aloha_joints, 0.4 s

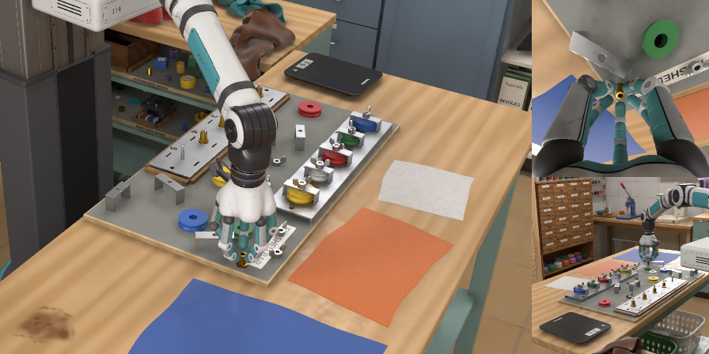R joints 26 80 36 0 64 -42, 722 -328 45, 0 0 -100, 96 27 0, 24, tips 0 -21 146, 19 -6 145, 11 15 146, -12 16 146, -19 -6 146. Torso joints 806. Camera 1429 -1388 997, -45 72 -53, 82 57 7
[0.460, 1.388, 0.630, -0.001, 1.120, -0.734, 0.15, 0.000, -0.021, 0.146, 0.019, -0.006, 0.145, 0.011, 0.015, 0.146, -0.012, 0.016, 0.146, -0.019, -0.006, 0.146, 0.806]

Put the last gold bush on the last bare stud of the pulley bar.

[0.461, 1.414, 0.611, 0.000, 1.111, -0.735, 0.14, 0.000, -0.020, 0.145, 0.018, -0.005, 0.145, 0.010, 0.014, 0.145, -0.010, 0.014, 0.145, -0.017, -0.005, 0.145, 0.806]
